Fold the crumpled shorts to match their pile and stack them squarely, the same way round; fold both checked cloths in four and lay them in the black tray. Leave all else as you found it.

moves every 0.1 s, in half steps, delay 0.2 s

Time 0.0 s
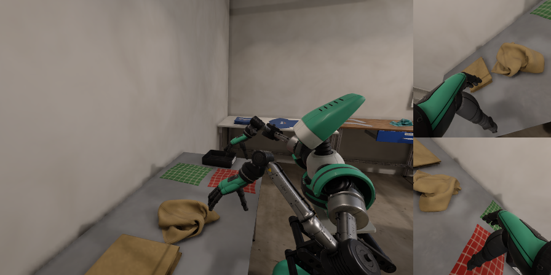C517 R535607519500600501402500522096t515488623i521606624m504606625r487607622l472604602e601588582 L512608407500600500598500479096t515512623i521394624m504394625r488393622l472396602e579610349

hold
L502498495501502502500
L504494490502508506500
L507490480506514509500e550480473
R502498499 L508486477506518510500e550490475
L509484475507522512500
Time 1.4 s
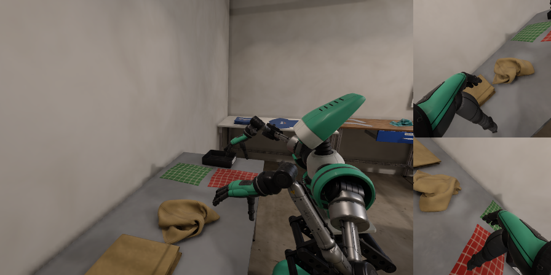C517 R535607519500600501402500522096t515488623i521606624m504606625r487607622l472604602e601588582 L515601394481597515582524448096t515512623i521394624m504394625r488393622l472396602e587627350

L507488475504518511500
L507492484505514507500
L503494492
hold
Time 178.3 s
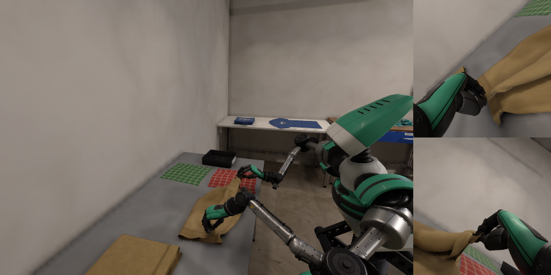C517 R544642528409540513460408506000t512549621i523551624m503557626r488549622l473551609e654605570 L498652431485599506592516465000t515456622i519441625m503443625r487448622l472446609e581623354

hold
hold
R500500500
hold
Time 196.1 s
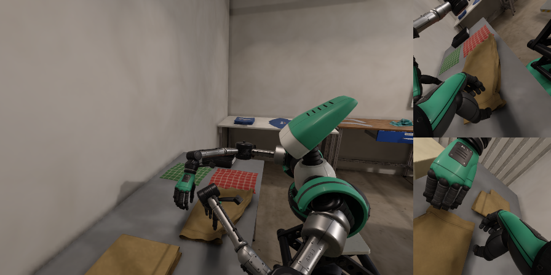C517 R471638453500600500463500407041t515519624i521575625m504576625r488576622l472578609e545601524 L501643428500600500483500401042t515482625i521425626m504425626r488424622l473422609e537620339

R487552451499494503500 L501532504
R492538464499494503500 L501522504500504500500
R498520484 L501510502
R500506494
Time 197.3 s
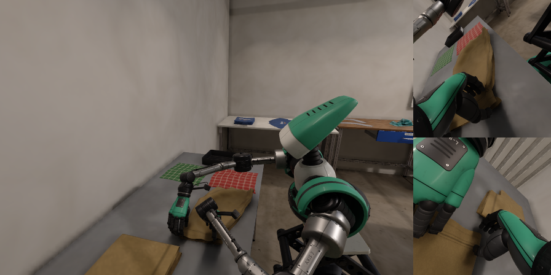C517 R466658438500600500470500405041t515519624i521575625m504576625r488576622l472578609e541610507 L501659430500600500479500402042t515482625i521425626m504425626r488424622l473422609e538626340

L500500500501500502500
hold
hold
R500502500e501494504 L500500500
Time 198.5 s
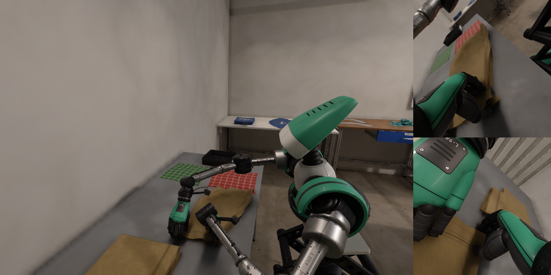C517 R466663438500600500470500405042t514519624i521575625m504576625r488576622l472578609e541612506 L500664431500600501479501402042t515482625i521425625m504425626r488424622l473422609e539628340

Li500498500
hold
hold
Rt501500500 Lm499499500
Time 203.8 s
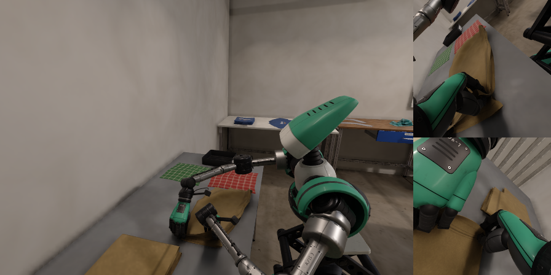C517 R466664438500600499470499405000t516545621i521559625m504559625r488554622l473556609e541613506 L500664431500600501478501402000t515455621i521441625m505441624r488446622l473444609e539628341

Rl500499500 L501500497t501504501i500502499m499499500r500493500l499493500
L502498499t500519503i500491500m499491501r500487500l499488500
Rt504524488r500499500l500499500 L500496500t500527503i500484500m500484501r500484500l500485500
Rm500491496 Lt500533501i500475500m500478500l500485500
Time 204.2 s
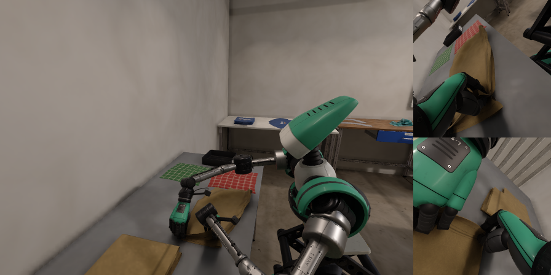C517 R466664438500600499470499404000t515545621i519558626m504558625r488553622l472555609e541613506 L500664431499600501478501402000t515456621i521441625m504440624r487441622l472440609e539628341

Lt500518500m500486500r500490500l501488500
Lt500506500i500493500m500494500r500492500l501492500
Rt504524487i501479491 Li500499501
L500500500t500494500i500504501r500502500l500503500
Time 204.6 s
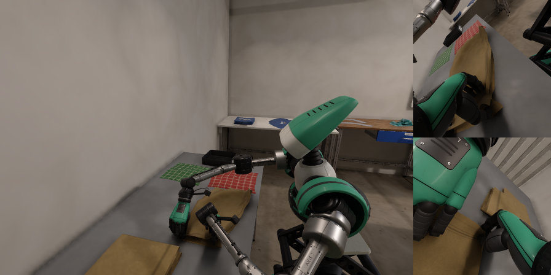C517 R466664438500600499470499405000t515545621i518559626m504558625r488552622l472554609e541613506 L500663431500600501478501402053t515488624i521419625m504420625r487425622l472422609e539628341

Lt501490499i500506500m500503500
Lt501492500i500505500
Lr500503499l500503500
L499498498499498498500t500500501l500502500
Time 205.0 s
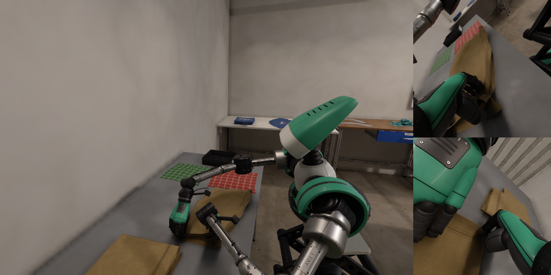C517 R466664438500600499470499405000t513545621i516559626m503558625r488552622l472554609e541613506 L500663431499600501478501402050t515485624i521420625m504420625r487422622l473421610e539628341

L500490494499494498500t499504500i500498500m500499500r500498500l500498500
L499478487504486499500t499508500i500496500m500496500r500493500l500493500
L501466480506478500500t499509500i500495500r500492500l500492500
L502464478506474500500m500497500
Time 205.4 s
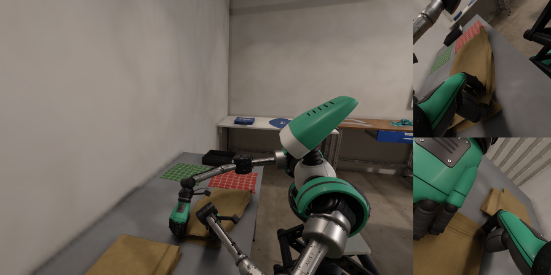C517 R466664438500600499470499405000t514545621i516559626m504558625r488552622l472554609e541613506 L501662430500600501480501402041t516479624i521424625m504423625r488426621l472424610e539627340

L503468481506470500500i500498500
L505476485508468499500
L505480485508466499500
L506484487507466501500
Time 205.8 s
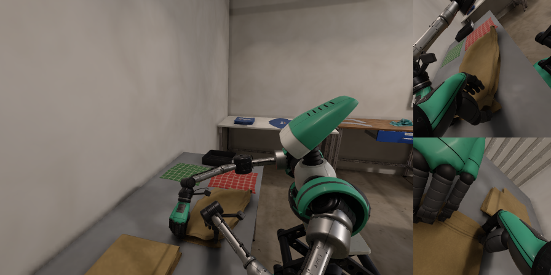C517 R466664438500600499470499405000t514545621i516559626m504558625r488552622l472554609e541613506 L501655427500600505497505400054t514488624i521419625m504419625r487418621l472416610e544623333

L506486487507466501500
L506486489507468501500
L504488490507468501500
L505492491507466501500
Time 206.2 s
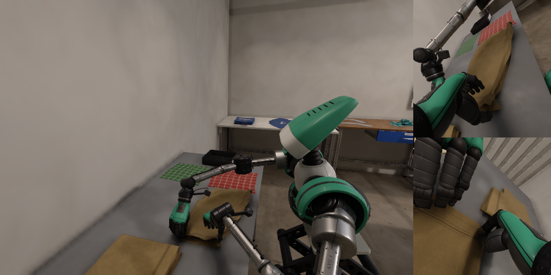C517 R466664438500600499470499405000t514545621i516559626m504558625r488552622l472554609e541613506 L502652424497599510521510403055t515488624i521419625m504419625r487418621l472416610e551618326

L506494493506466500500
L505496496506470500500
L504498499504476500500
L502500499503484501500
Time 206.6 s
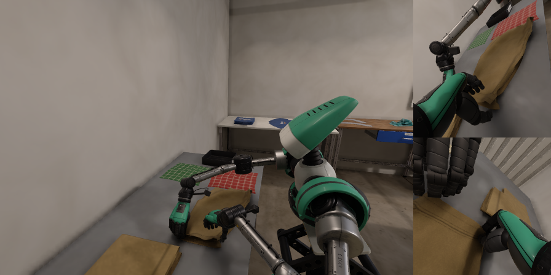C517 R466664438500600499470499405000t514545621i516559626m504558625r488552622l472554609e541613506 L504650423494599513543515411055t515488624i521419625m504419625r487418621l472416610e557612322

hold
hold
L498500501500500500500
hold
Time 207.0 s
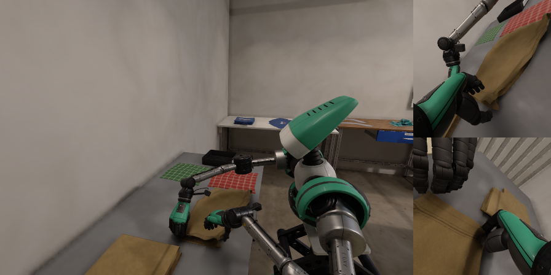C517 R466664438500600499470499405000t514545621i516559626m504558625r488552622l472554609e541613506 L504649422491599514553517417055t515488624i521419625m504419625r487418621l472416610e559610320

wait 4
L498502501
hold
hold
hold
L499502503500494500500t501499500r500504500l500504500
L499502509503488501500t501492500i500503500m500501500
L500506515503480501500t500497500i500502500m500502500r500502500l500500499
L500510517501474502500t500495500i500503500r500501500l500500499
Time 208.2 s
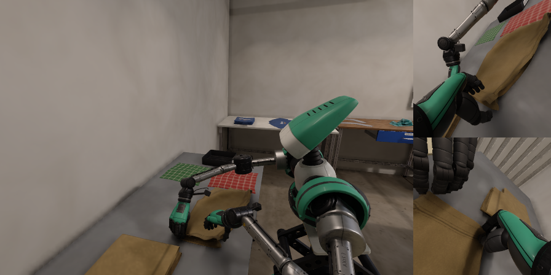C517 R466664438500600499470499405000t514545621i516559626m504558625r488552622l472554609e541613506 L504650423491599514554517418055t515488624i521419625m504419625r487419621l472417610e559610321

L500514517501470502500t501488498i500507499m500505499
L499518518503470503500t500499500i500501500m500500501l500501500
L498520516503472503500t500503500m500501500
L498524512503474501500i500498501e485528517
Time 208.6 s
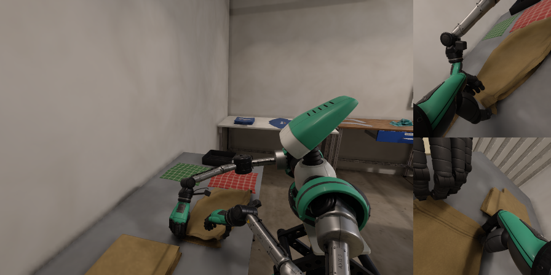C517 R466664438500600499470499405000t514545621i516559626m504558625r488552622l472554609e541613506 L504651426488598514567518428044t515481624i521422625m504421625r488421621l472419609e557614322

L497530510501484502500m500501500
L494536507
L495536504
L496526501
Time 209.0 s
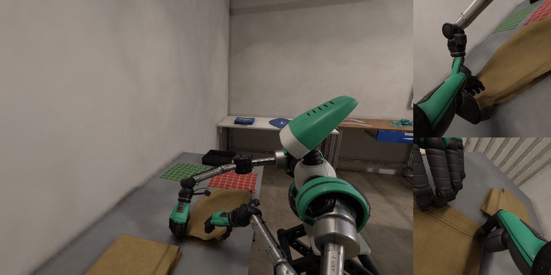C517 R466664438500600499470499405000t514545621i516559626m504558625r488552622l472554609e541613506 L504656428484598513578521441046t515483624i521422626m504422625r488422621l472419609e554620325

L499514503
hold
hold
hold
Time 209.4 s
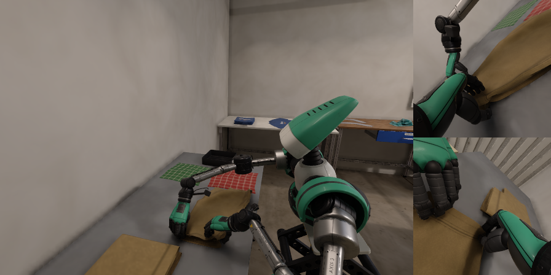C517 R466664438500600499470499405000t514545621i516559626m504558625r488552622l472554609e541613506 L503662429483598513578521441046t515484624i521423626m504422625r488422621l472419609e554623326

L499502498
L500504500
L500508500
L498510501
L497510499
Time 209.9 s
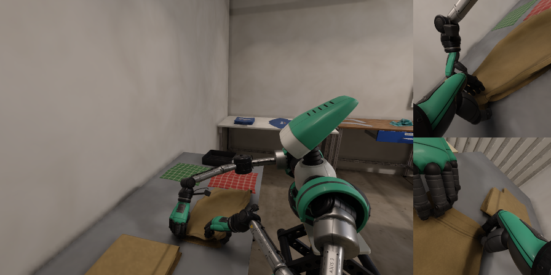C517 R466664438500600499470499405000t514545621i516559626m504558625r488552622l472554609e541613506 L503662429483598513578521440046t515484624i521423626m504422625r488422621l472419609e555623326

L500508500
L500508500499498498500
L500510500
R498500501 L498500501500500500500
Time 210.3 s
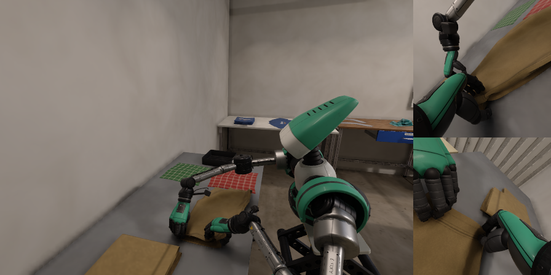C517 R466664438500600499470499405000t514545621i516559626m504558625r488552622l472554609e541613506 L503664429483598513578521440046t515484624i521423626m504422625r488422621l472419609e555623326

Lt501502501
hold
hold
R500502500 Lt500501500
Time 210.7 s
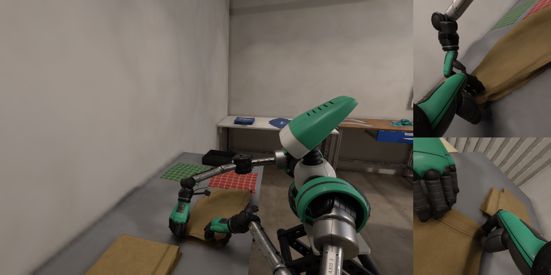C517 R466664438500600500470500405000t514545621i516559626m504558625r488552622l472554609e541613506 L503663429484598513578521441047t515484624i521423626m504422625r488422621l472419609e555624326

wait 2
L496502501
L493502505
L491502506
L491502506t500497500i500502500m500503500r500503500l500503500
L493502505t500495500i500503500m500501500r500507500l500507500
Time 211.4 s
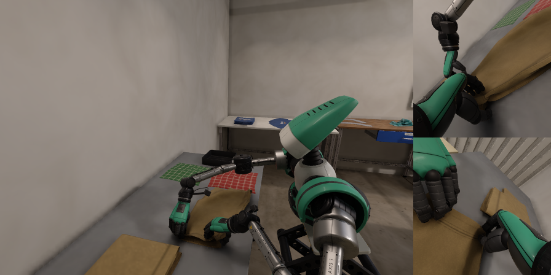C517 R466663438500600500470500405000t514545621i516559626m504558625r488552622l472554609e541613506 L503663429484598512578521441048t515485624i521423626m504422625r488422621l472419609e554624327

L495502504t500489499i500507499m500503500l500507500
L495500504t501479496i500512498m500505499r500506500l500506500
L495500504t501481496i500511498m500506499r500504500l500504500
L494500502t502481495i500511497m500508498r500505500l500505500
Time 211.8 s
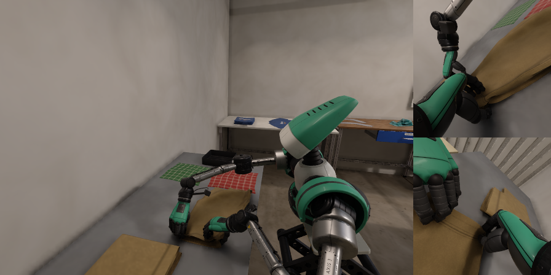C517 R466664438500600500470500405000t514545621i516559626m504558625r488552622l472554609e541613506 L502664430484598512578520441041t515481624i521426626m504424625r488427621l472425609e553625328

L494500502t501488497i500509498m500507499r500506500l500506500
L495502504t501493498m500506499r500506500l500505500
L495502504i500505500m500505500r500505500l500505500
L497504503t500498500r500505500l500504500
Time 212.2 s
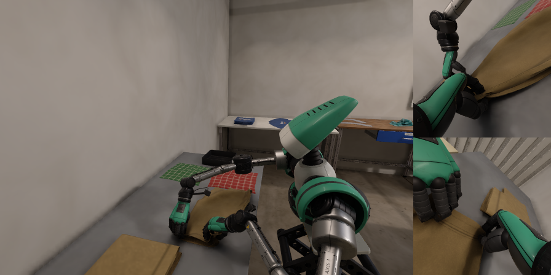C517 R466664438500600500470500405000t514545621i516559626m504558625r488552622l472554609e541613506 L501664431484598513578521441008t517459620i521439623m504433624r488433622l472431609e553626328

Lt500500501i500503500l500504500
L500504500t499502501r500504500l500503500
L500504500t499503502i500501501m500501501l500503500
L498504501t499505502i500500501m500500501r500503500
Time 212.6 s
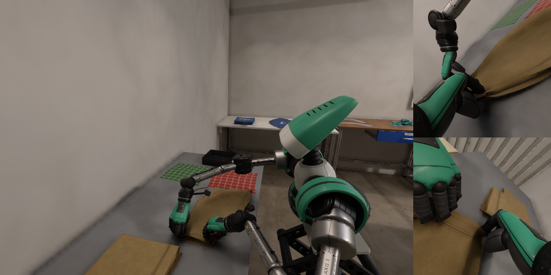C517 R466664438500600500470500405000t514545621i516559626m504558625r488552622l472554609e541613506 L500664431483598513578521441006t517460621i521441624m504437624r487438622l472437609e552627329

Lt499505502i500499501
Lm500501500r500503500l500502500
L500504500
Lt499503501
Lm500500501
Lt500504501
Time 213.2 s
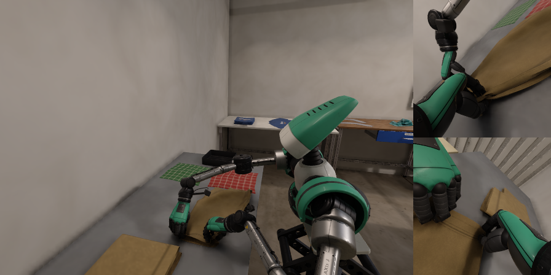C517 R466664438500600500470500405000t514545621i516559626m504558625r488552622l472554609e541613506 L500665432483598513578521441010t516464623i521440625m504438624r487443622l472441609e552627329

hold
L499502498i500499500m500499500r500499500l500498500
Lm500499500r500496500l500496500
L500504500t499503502i500499500m500501500r500495499l500495500
L500504500t500501501i500501500m500501500r500501500l500502500
Lt500496499i500504499m500502499r500504500
Lt501492497i500506498m500504499r500505500l501505500
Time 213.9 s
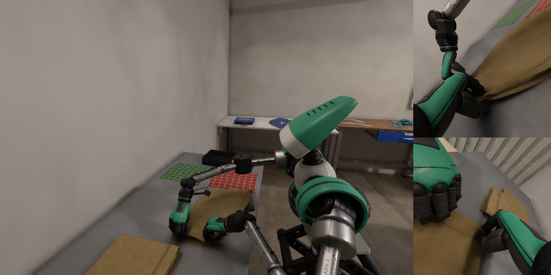C517 R466663438500600500470500405000t514545621i516559626m504558625r488552622l472554609e541613506 L500664432483598513578521441011t515465623i521440625m504438625r487439621l472437609e552627329

Lt501488496i499508498m500505499
Lt501485494i499509497m500505498r500502500
Lt503477489i499514495m501507497l500501500
Lt503477489m501508497r500502500
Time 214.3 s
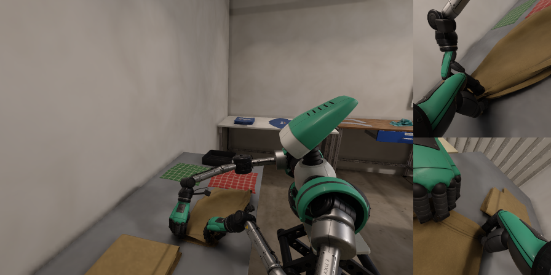C517 R466664438500600500470500405000t514545621i516559626m504558625r488552622l472554609e541613506 L500665432483598513578521441004t516461622i521443624m504440625r487444622l473442609e552627329

Lt503478491m501507498
L499504498t503479491i499513495l500501500
Lt502480492r500502500l500502500
Lt503478490i499516494m500508497r500503500
Lt503475487i499517493m500509496l500502500
Lt503474487i499518493m500510496
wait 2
Lt504473486i500519492r501502499l500501500
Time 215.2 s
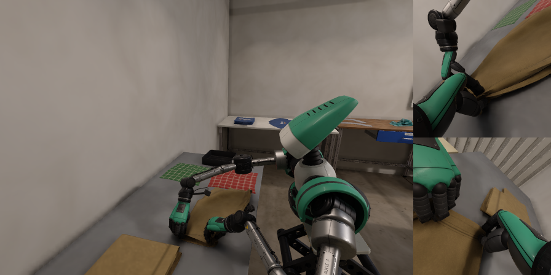C517 R466664438500600500470500405000t514545621i516559626m504558625r488552622l472554609e541613506 L500665432483598513578521441002t515459622i520443625m504442625r487446622l472446609e552627329

Lm501510496
hold
Lr500502499
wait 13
R499494503 L501496502499502496500
R500484504 L501486504496508495500
R501468508 L503470507495514493500
R503458512 L504458511495520493500t504472486r500502500
R504452516 L506452515493522494500
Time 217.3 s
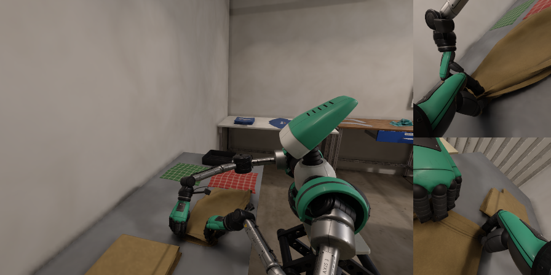C517 R466662438500600500470500405000t514545621i516559626m504558625r488552622l472554609e541612506 L500663432485598512576519438002t515459623i520442625m505443625r487447622l472447609e551627330

R505454517 L509454518493524494500m500509496
R504456520 L508456520493522494500i500520492
R505458522 L507458523496522495500
R506458526 L509458527497522497500l500501500
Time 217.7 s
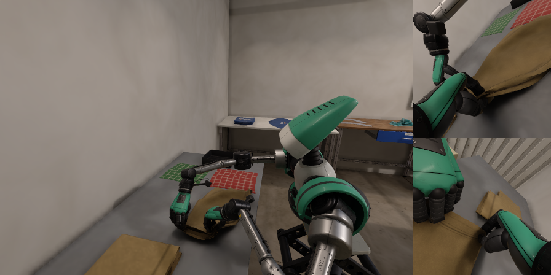C517 R467653441500600500470500405000t514545621i516559626m504558625r488552622l472554609e541609510 L501654435491599509566513426002t516459623i520442625m504443625r487449622l472447609e547625332

R509460529e507478527 L511460528497522497500m500510496
R510462530 L510462530494522496500
R508462531 L510464530494520496500r500501500
R509466533 L509468533495520498500t503472486
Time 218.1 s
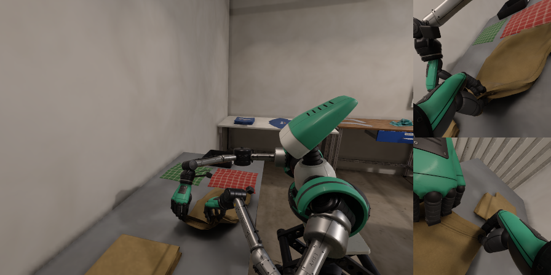C517 R469645446500600500470500405000t514545621i516559626m504558625r488552622l472554609e542605515 L503646440495600508555509417001t517459623i524443626m504444625r487449622l472447609e541624337

R509468533 L509470533497520497500
R509474529 L509474529497516497500
R507480523 L507480523497512499500t503471486l500501500
Li495520492
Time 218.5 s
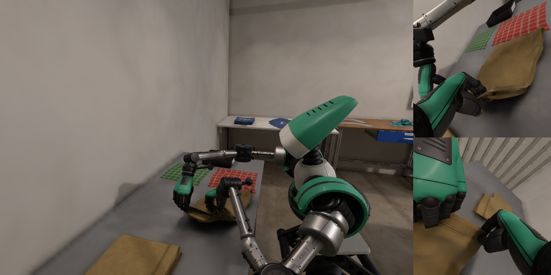C517 R470638453500600500470500405000t514545621i516559626m504558625r488552622l472554609e544602521 L505639447498600505542505410000t517459623i524443626m503444625r487450622l472448609e534624345

R501496504 L501496504
Lt503471485i496521491m502510496r500501500
R500500500 Li501523490l500501500
hold
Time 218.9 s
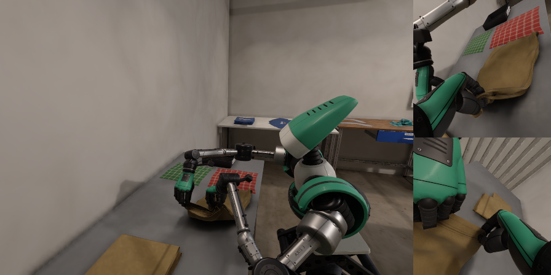C517 R471636455500600500470500405000t514545621i516559626m504558625r488552622l472554609e545601523 L505637449498600504539504408000t515458623i518442626m503444625r487450622l472449609e531624349

Lr500501500
L502500499
hold
hold
L503498501
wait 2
L502500499
R501494504 L503496503499502498500
R504488511 L504488511499504498500
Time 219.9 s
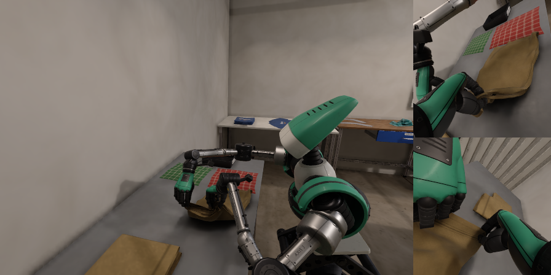C517 R471636455500600500470500405000t514545621i516559626m504558625r488552622l472554609e545601523 L505637449498600504539505408000t515458623i517442626m505444625r487451622l472449609e531624349

R507478523 L507476523500510500500
R510468535498500501500 L509468533498514501500
R513462544 L509462539497516499500
R514464546496500501500e519486537 L511462543497516499500
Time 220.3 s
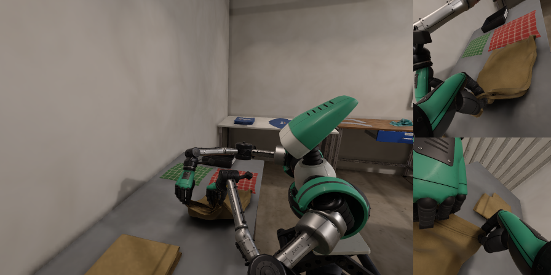C517 R472634458500600500470500405000t514545621i516559626m504558625r488552622l472554609e546601525 L506634452499600504535504406000t515458623i517442626m505444625r487451622l472449609e529623351

R514466546 L512464545497518499500
R514468546 L512466545498518501500
R515470548498500501500 L512468545498518501500
R516474550 L512470547498518501500
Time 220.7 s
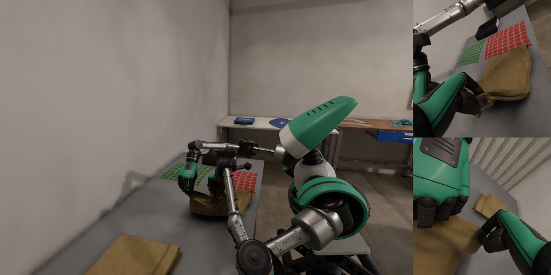C517 R475627467499600498470497405000t514545621i516559626m504558625r488552622l472554609e549599532 L508627460500600502523502403000t515458623i517442626m505444625r487451622l472449609e523621362

R515476552498500501500 L514474550497520499500
R515480552497500499500 L513478553497520499500
R515484554496500500500 L513484553497518499500
R516488556496500501500e529498534 L515488552500516500500
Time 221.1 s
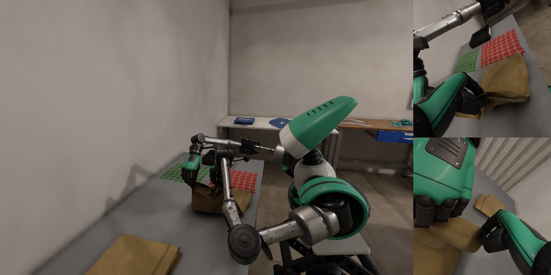C517 R478622477498600496470496405000t514545621i516559626m504558625r488552622l472554609e554598538 L511622470500600500510500401000t515458623i517442626m505445625r487451622l472449609e519617373

R516490556496500501500 L515490552500516500500
R516490556494500502500 L515490552500516500500
R516492556494502500500 L515492552500514500500
R516494556494502502500 L517492553503514501500
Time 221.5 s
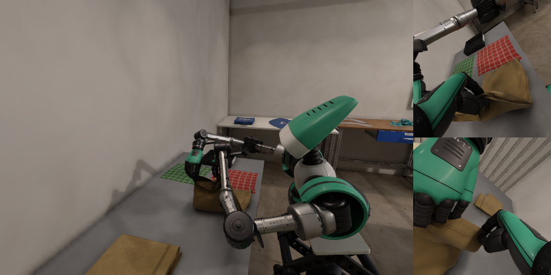C517 R481619488498600493470493405000t514545621i516559626m504558625r488552622l472554609e559598544 L513620481501600499498499400000t516458623i517442626m505445625r487451622l472449609e517614384

R516494556496502501500 L517494553503514501500e502484547
R516494556496500501500 L517496553500514500500
R514496550496500500500 L515496548500512500500
R511500539496500500500 L513498538500510500500
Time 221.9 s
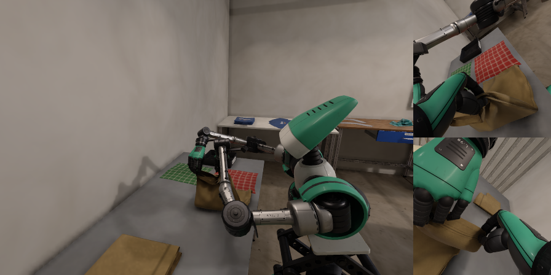C517 R484618499496599490469489406000t514545621i516559626m504558625r488552622l472554609e565600550 L516618492500600500488500401000t516458623i517442626m505445625r487451622l472449609e517612395

R506498526 L507498523
L504498509m500510496
hold
L502498499502502499500
